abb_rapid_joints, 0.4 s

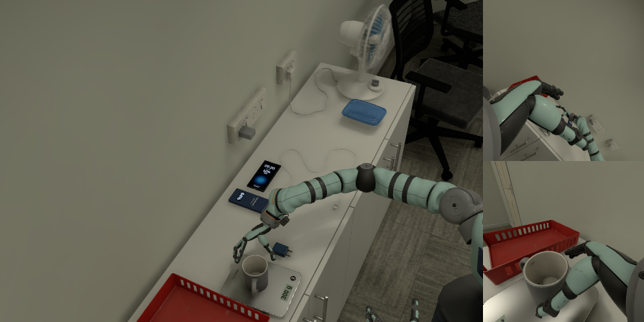R joints 56 69 -32 70 110 -51 43, 683 -374 105, 18 65 -74, 96 -27 0, 81, tips 13 -17 100, 17 93 103, 3 96 102. L joints 65 42 -3 117 -116 71 -97, 490 55 414, -21 -98 6, -96 21 19, 81, tips 13 10 103, 18 -89 104, 3 -89 105. Torso joints 166. Camera 909 559 1453, -16 -70 -69, -96 28 -6
T_ROB_R: MoveAbsJ [55.9,69.0,-32.3,70.4,109.7,-50.7,43.4], vmax, fine, tool0;
T_ROB_R: g_MoveTo 80.6;
T_ROB_R: Set_thumb [13.5,-17.3,99.6];
T_ROB_R: Set_index [17.3,93.1,102.5];
T_ROB_R: Set_middle [3.2,95.9,101.9];
T_ROB_L: MoveAbsJ [65.3,42.2,-2.6,117.2,-116.5,71.3,-97.4], vmax, fine, tool0;
T_ROB_L: g_MoveTo 80.6;
T_ROB_L: Set_thumb [12.7,10.3,103.3];
T_ROB_L: Set_index [17.8,-89.0,104.3];
T_ROB_L: Set_middle [3.4,-89.5,105.3];
Set_torso [166.0];

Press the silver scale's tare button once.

T_ROB_R: MoveAbsJ [54.7,75.5,-30.5,77.9,109.9,-54.5,39.8], vmax, fine, tool0;
T_ROB_R: Set_thumb [13.0,-14.7,100.7];
T_ROB_R: Set_index [18.2,94.4,101.1];
T_ROB_R: Set_middle [3.2,94.9,102.8];
